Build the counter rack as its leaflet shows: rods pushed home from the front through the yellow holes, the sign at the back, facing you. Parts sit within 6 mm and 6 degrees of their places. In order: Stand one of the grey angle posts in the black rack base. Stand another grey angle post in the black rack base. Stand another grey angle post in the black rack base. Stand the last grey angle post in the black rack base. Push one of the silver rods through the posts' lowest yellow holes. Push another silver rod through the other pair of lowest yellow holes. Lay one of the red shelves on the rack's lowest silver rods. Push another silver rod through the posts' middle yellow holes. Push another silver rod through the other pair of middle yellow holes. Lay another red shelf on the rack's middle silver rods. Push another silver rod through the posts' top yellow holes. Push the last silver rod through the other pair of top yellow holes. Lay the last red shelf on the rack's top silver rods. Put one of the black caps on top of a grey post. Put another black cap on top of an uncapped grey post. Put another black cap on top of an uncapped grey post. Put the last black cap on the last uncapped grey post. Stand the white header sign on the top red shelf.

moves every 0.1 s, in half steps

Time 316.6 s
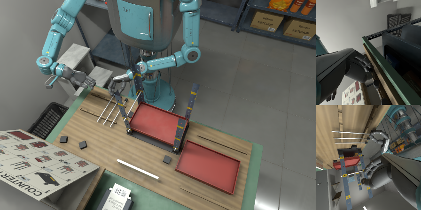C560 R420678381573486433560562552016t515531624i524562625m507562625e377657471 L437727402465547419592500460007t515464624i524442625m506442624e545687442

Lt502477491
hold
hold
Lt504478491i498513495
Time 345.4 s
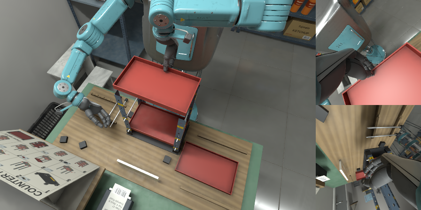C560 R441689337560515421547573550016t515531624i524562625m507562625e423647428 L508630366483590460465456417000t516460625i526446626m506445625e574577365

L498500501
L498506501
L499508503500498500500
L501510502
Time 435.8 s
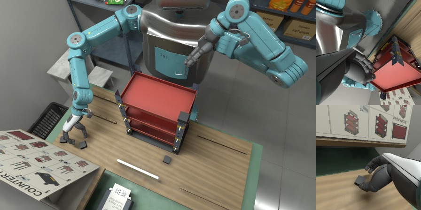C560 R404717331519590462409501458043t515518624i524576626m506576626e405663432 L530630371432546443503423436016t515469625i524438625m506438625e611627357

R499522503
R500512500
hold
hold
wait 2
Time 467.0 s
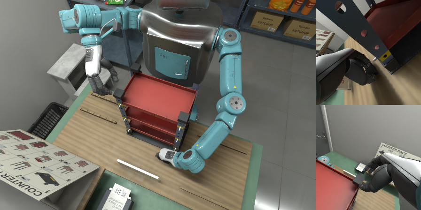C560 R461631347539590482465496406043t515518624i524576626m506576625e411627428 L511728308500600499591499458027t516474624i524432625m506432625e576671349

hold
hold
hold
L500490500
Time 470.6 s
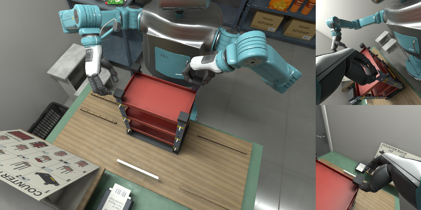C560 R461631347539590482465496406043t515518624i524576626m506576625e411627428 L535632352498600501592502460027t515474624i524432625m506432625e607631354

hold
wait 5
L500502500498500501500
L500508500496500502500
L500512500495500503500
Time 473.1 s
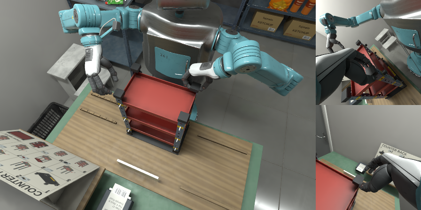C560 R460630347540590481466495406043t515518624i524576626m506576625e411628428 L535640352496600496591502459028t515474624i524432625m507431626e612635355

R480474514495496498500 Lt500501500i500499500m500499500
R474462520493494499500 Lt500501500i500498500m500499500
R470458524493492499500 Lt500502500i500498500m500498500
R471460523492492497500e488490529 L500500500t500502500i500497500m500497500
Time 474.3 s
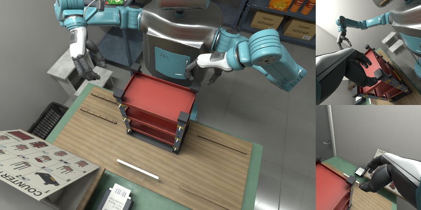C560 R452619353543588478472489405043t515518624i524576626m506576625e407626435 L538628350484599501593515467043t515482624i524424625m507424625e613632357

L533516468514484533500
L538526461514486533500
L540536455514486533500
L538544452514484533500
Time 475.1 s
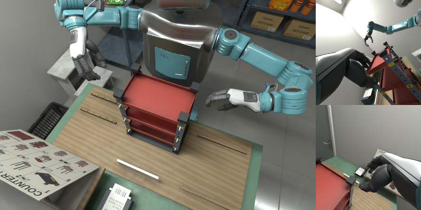C560 R452619353543588478472490405043t515518624i524576626m506576625e407626435 L550643333441580510580560495043t515482624i524424625m507424625e638651372

R500500500 L518560446513476530500
L513560446512476528500
L507560447512474528500
L500562446511474526500
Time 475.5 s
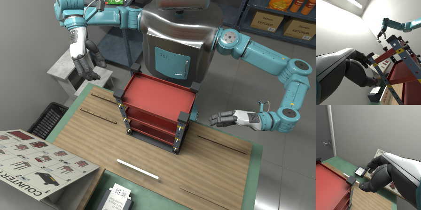C560 R452619353543588478472490405043t515518624i524576626m506576625e407626435 L553656320422563503562577516043t515482624i524424625m507424625e642655378

L495560445513472525500
L487560444513470522500
L480560443514470520500
L473558442514470520500
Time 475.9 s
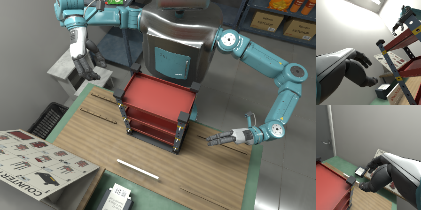C560 R452619353543588478472489405043t515518624i524576626m506576625e407626435 L549669307413549491544583535043t515482624i524424625m507424625e641660377

L466556441515468517500
L461554439517466516500
L453552438520466512500
L449548438521468510500
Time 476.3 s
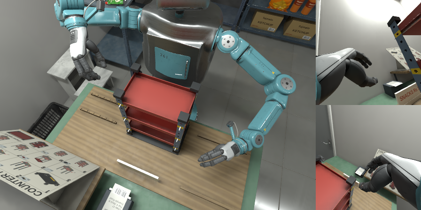C560 R452619353543588478472490405043t515518624i524576626m506576625e407626435 L541680294412542477524580554043t515482624i524424625m507424625e634672372

L444542438523470506500
L443538439526470503500
L442530442528472502500
L442526446530474498500
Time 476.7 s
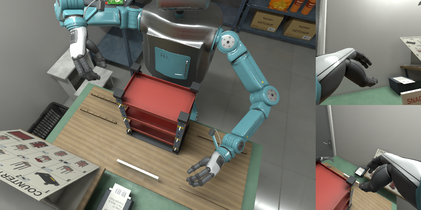C560 R452619353543588478472490405043t515518624i524576626m506576625e407626435 L529688281417546468510568573043t515482624i524424625m507424625e622684367

L442520451533478495500
L444514456533482495500e432508467
L445512465534486492500
L446512473536490491500
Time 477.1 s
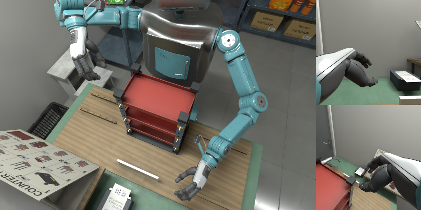C560 R452619353543588478472490405043t515518624i524576626m506576625e407626435 L518693273423558472504547588043t515482624i524424625m507424625e608686360

L443510484536496491500
L440512496537502488500
L437514513535510489500
L439518526532518493500
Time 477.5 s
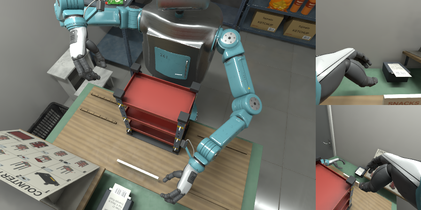C560 R452619353543588478472489405043t515518624i524576626m506576625e407626435 L505697274427568492510522597043t515482624i524424625m507424625e596679353

L442522536529524495500
L446524540528528497500
L454530543525528501500
L462532539521528503500
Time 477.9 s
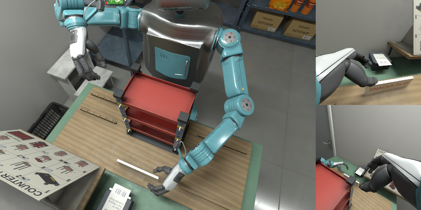C560 R452619353543588478472490405043t515518624i524576626m506576625e407626435 L495703284429567520529503596043t515482624i524424625m507424625e587677351

L471536532517522503500
L480536523511516504500
L493534513505508502500
L499526503
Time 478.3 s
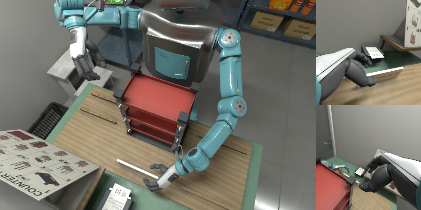C560 R452619353543588478472490405043t515518624i524576626m506576625e407626435 L491710288430564532539497592043t515482624i524424625m507424625e580680351

L500514500
hold
hold
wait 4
Lt500495500i500505500m500504500
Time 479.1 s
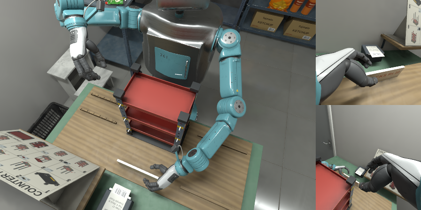C560 R452619353543588478472490405043t515518624i524576626m506576625e407626435 L491711288430564531539497592043t515482624i524424625m507424625e580680352

hold
Lt500495500i500505500m500504500
Lt500496500i500505500m500504500
Lt500496500m500504500
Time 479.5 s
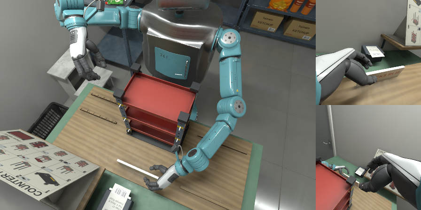C560 R452619353543588478472490405043t515518624i524576626m506576625e407626435 L491711288430564531539497592032t515477624i524430625m507429625e580680352

Lt500499500i500501500m499500500
Lt500494498i500503499m500503499
Lt500499500i500501500m500501500
Lt500494499i500504500m500503500
Lt501490498i499505499m500505499
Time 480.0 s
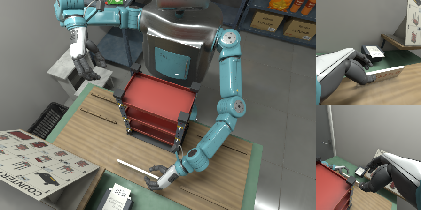C560 R452619353543588478472490405043t515518624i524576626m506576625e407626435 L491711288430564531538497592024t516472624i524434625m506432625e580680352

Lt500502500i500499500m500501500
Lt499505501m500499501
hold
L500502500
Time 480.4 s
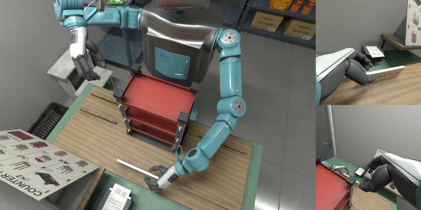C560 R452619353543588478472490405043t515518624i524576626m506576625e407626435 L491711288430564531538497592024t515472624i524433625m506433625e580680352

L495506503
L489512505
L480518510500502500500
L475524513
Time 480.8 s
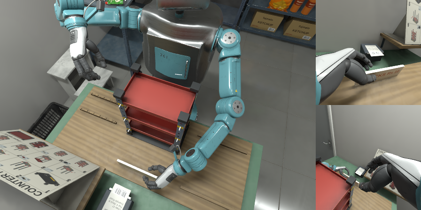C560 R452619353543588478472490405043t515518624i524576626m506576625e407626435 L489713289430564532539497592025t515473624i524433625m506433625e578681352

L477522512
L486516507
L493506504
hold
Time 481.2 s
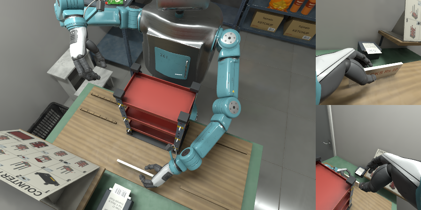C560 R452619353543588478472490405043t515518624i524576626m506576625e407626435 L486717291430564532539497592025t515473624i524433625m506433625e576683353

hold
L500500500
hold
Lt500495500i500504500m500505500
hold
Lt500495500i500505500m500505500
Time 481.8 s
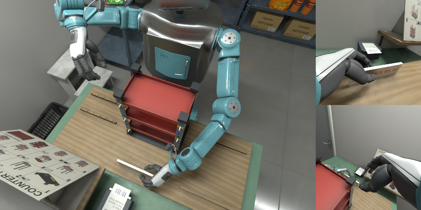C560 R452619353543588478472490405043t515518624i524576626m506576625e407626435 L485717291430564532539497592019t515470624i524436625m506436626e576683353

Lt500496500i500505500m500505500
Lt500496500i500505500m500505500
Lt500496500i500505500m500506500
Lt500496500i500505500m500506500
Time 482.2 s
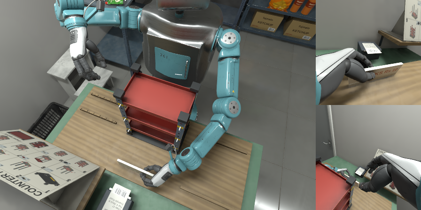C560 R452619353543588478472490405043t515518624i524576626m506576625e407626435 L485717291430564532539497592009t515466624i524442625m506442626e576683353

Lt500501500i500505500m500501499
Li500506500
Lt500493498i499502499m500504498
Lt502482494i498505497m500509497
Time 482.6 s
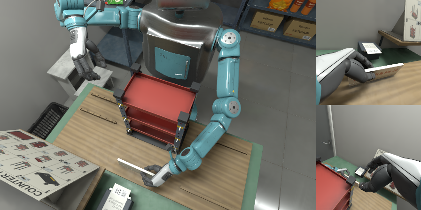C560 R452619353543588478472490405043t515518624i524576626m506576625e407626435 L485717291430564532539497592008t515467625i524446626m506443625e576683353

Lt503475491i498508496m499512496
Lt503475490i498510495m499512494
hold
Lt502477491
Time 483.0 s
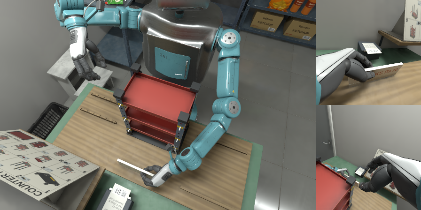C560 R452619353543588478472490405043t515518624i524576626m506576625e407626435 L485717291430564532539497592004t515464624i524445625m507444625e576683353

Lm498512494
hold
Lt504477491
Lm499511495
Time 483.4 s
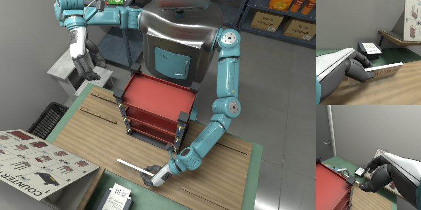C560 R452619353543588478472490405043t515518624i524576626m506576625e407626435 L485717291430564532539497592005t515464624i524445625m506444625e576683353

hold
hold
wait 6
L500490500
L500478500
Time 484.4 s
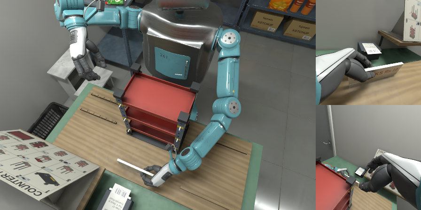C560 R452619353543588478472490405043t515518624i524576626m506576625e407626435 L485715291430564532539497592005t515464624i524445625m505444626e576683353

L500460500
L500448500
L500436500
L502426499
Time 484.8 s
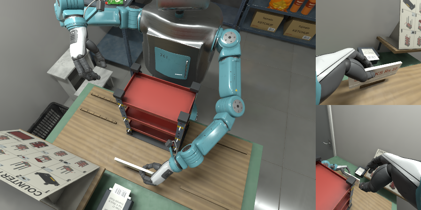C560 R452619353543588478472490405043t515518624i524576626m506576625e407626435 L485704291430564532539497592004t516464624i524444625m505445625e578679351

L505414502503500501500e517458485
L511402504504500503500e521452485
L513396507504500503500
L516394510504502503500
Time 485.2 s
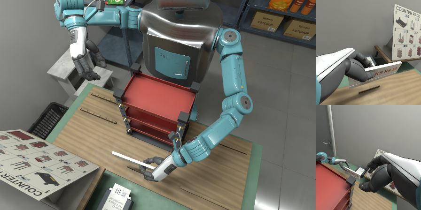C560 R452619353543588478472490405043t515518624i524576626m506576625e407626435 L487683292429563533539496592004t516464624i524444625m505445625e582670348

L516394514504502503500
L517394521502502504500
L516396528
L514396533
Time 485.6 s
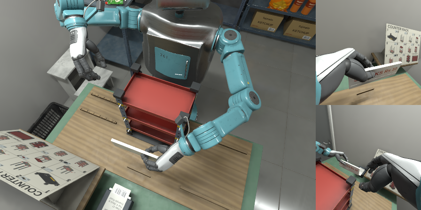C560 R452619353543588478472490405043t515518624i524576626m506576625e407626435 L491661297429561534540495592004t516464624i524444625m505445625e586661347

L513398540498502501500e519452497
L513402545e520452499
L513404549499502503500e519456502
L513406554497502504500e517458503
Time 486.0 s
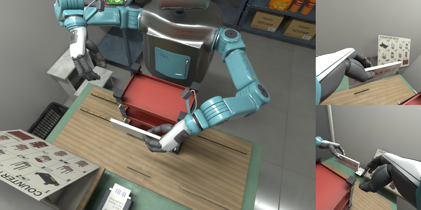C560 R452619353543588478472490405043t515518624i524576626m506576625e407626435 L494640307428561534541497591004t516464624i524444625m505445625e590651347

L514408560496502502500
L517414561496500500500
L518424563496498500500
L520442562
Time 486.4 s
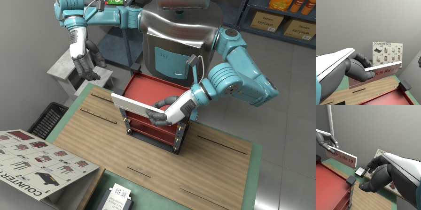C560 R452619353543588478472490405043t515518624i524576626m506576625e407626435 L497623320428562531540501592004t516464624i524444625m505445625e593643348

L520472553498500496500
L521502541497500495500
L513530527
L509546513501500497500
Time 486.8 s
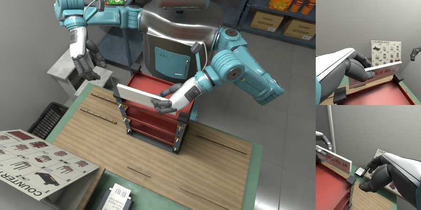C560 R452619353543588478472490405043t515518624i524576626m506576625e407626435 L500625328429564530540501592004t516464624i524444625m505445625e598642349

L503542505
L500528500
L500514500
L500504500
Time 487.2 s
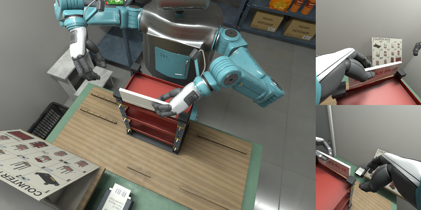C560 R452619353543588478472490405043t515518624i524576626m506576625e407626435 L501630328430564530540500592004t516464624i524444625m505445625e600646349

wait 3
L500500500
hold
hold
L502502499
L502506499498502501500
L502510499
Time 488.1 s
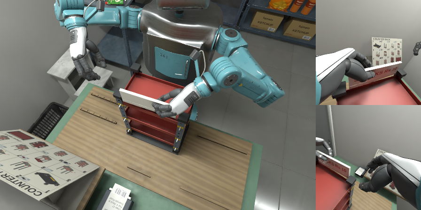C560 R452619353543588478472490405043t515518624i524576626m506576625e407626435 L501631328430564530540501592004t516464624i524444625m505445625e601646349

L502512499496504500500e510504502
L501512497
L501510497496504500500
L502508499498502501500
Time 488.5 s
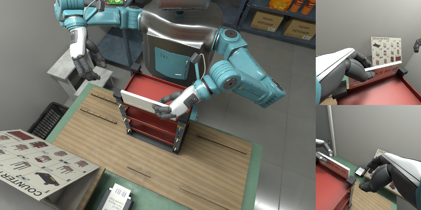C560 R452619353543588478472490405043t515518624i524576626m506576625e407626435 L501634327430565530542503591004t516464624i524444625m505445625e602648349

L503506501
L500506500
R500500500 L500508500
L500512500
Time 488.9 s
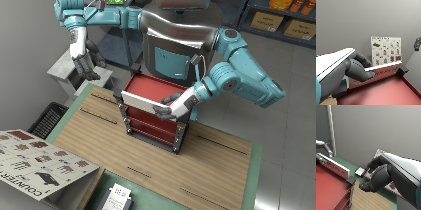C560 R452619353543588478472490405043t515518624i524576626m506576625e407626435 L501635327430565530543503590004t516464624i524444625m505445625e603649350

L500512500
L500512500
L500512500
L500512500
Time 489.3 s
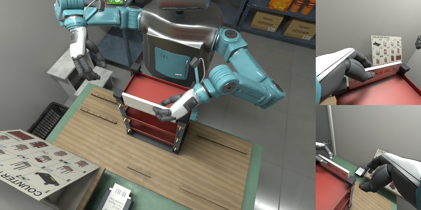C560 R452619353543588478472490405043t515518624i524576626m506576625e407626435 L501637327430565530543503590004t516464624i524444625m505445625e604650350

L500512500
L500508500
hold
hold
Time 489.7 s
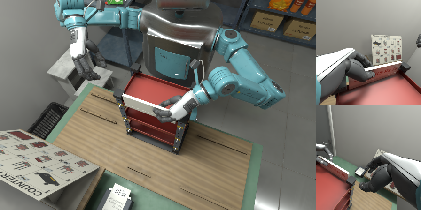C560 R452619353543588478472490405043t515518624i524576626m506576625e407626435 L501639327430565530543503590004t516464624i524444625m505445625e604651350

R490496503497502499500t500497500i500503500m500503500 L500502500t502484494i498508497m500507496
R476492505494504496500i500504500m500504500 Lt501495499i500502499m500502499
R452486511491508496500 Lt500501500i500499500m500499500
R432482516488512495500 Lt500501500i500499500m500499500
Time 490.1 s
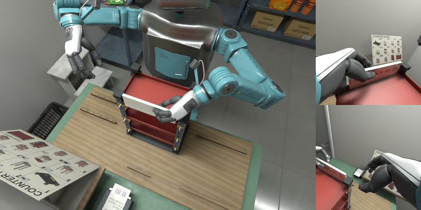C560 R447617354544586473469486406049t515515624i524579626m506579625e405627438 L501639327430565530543503590007t517465625i524443625m505444626e604651350

R424478518486514494500 Lt500502500i500498500m500498500
R427478519486514494500 L500498500t500502500i500498500m500498500
R445484514488510495500 L507492496t499506500i500494500m500492500
R465490511492506497500 L516484492t499511500i500489500m500488500
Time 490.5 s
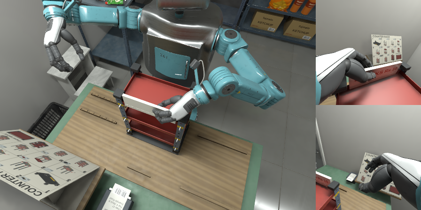C560 R433613357545581461460479411050t515515624i524579626m506580625e400631446 L502639327430565530543503590013t516468625i524440625m505440626e604651350

R485494505 L530474487t499515500i500484500m500484500
R496498502499502498500 L540464482t499514500i500485500m501485500
L549450478499498503500
R500500500500500500500 L555440477499494507500
